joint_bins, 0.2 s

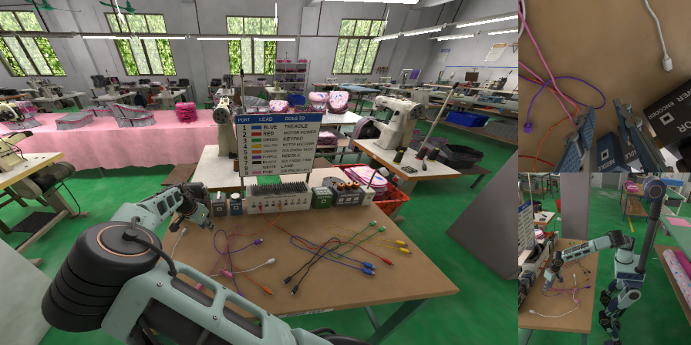R joints -74 60 -58 88 42 46 38, 556 306 104, 32 -15 -94, 45 89 1, 34. Torso joints 365. Base. Head -6 32. Camera 9 126 723, 84 -9 -53, -10 -99 0

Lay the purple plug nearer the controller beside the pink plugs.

127 124 116 147 128 131 148 63 127 128 128 128 128 128
